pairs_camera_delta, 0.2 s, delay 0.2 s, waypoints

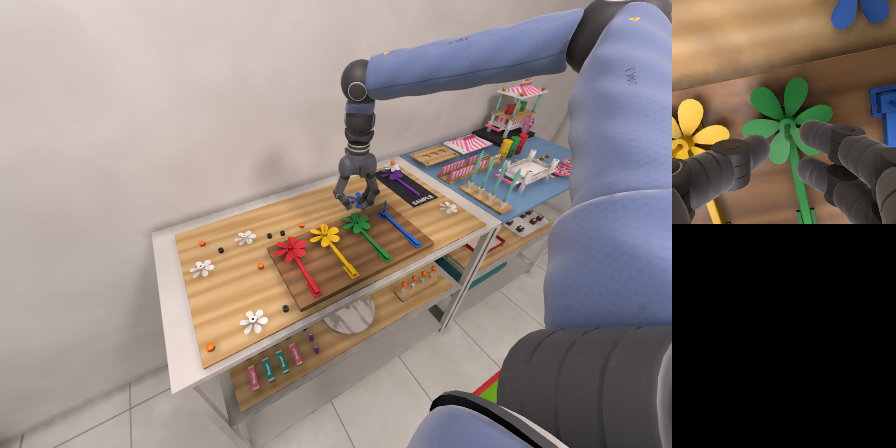R 62 -66 877, 1 75 66, 96 -18 20, 21, tips 0 -22 177, 15 21 178, -15 21 178. Base. Head -28 41. Camera 659, 0 -75 -66

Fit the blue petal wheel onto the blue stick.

position x=+0 y=-5 z=+2 rotation rx=-0.1 ry=-0.2 rz=-0.1 grip=-1 thumb thumb_x=+0 thumb_y=+0 thumb_z=+0 index index_x=+0 index_y=+0 index_z=+0 middle middle_x=+0 middle_y=+0 middle_z=+0 | base forward=+0 left=+0 turn_left=-0.1
